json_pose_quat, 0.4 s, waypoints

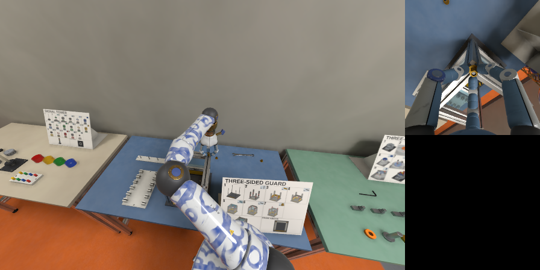R 527 212 258, 0 0 -100, -98 -18 1, 17, tips 0 -15 146, 15 9 146, -14 9 146. Base. Camera 23 165 853, 73 12 -67, 16 -99 0
{"arm": {"position": [0.527, 0.212, 0.258], "rotation": [0.003, 0.770, -0.639, -0.001], "gripper": 0.017, "thumb": [0.000, -0.015, 0.146], "index": [0.015, 0.009, 0.146], "middle": [-0.014, 0.009, 0.146]}, "base": [0.000, 0.000, 0.000]}

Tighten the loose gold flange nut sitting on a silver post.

{"arm": {"position": [0.527, 0.211, 0.260], "rotation": [0.004, 0.884, -0.468, 0.000], "gripper": 0.020, "thumb": [0.000, -0.018, 0.146], "index": [0.016, 0.010, 0.146], "middle": [-0.016, 0.009, 0.147]}}
